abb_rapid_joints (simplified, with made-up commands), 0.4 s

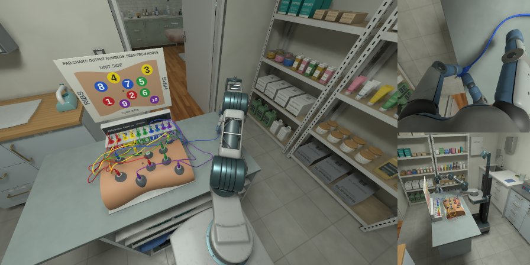R joints 20 13 51 58 -4 73 -63, 640 -319 918, -3 4 -100, 83 55 0, 7, tips 0 -17 157, 113 0 147, 0 8 157, -112 0 148. Torso joints 591. Base. Camera 15 132 1565, 65 -27 -71, -38 -93 0
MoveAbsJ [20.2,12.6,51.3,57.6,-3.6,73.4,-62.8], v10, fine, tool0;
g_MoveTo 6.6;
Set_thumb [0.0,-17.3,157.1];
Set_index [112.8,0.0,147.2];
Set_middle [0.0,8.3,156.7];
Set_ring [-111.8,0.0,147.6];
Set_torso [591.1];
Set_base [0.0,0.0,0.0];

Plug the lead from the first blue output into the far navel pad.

MoveAbsJ [15.4,24.4,45.7,68.7,-10.2,69.0,-33.6], v150, fine, tool0;
g_MoveTo 0.0;
Set_thumb [0.0,-14.6,155.7];
Set_index [112.1,0.0,147.5];
Set_middle [0.0,3.7,154.2];
Set_ring [-111.4,0.0,147.3];
Set_torso [590.3];
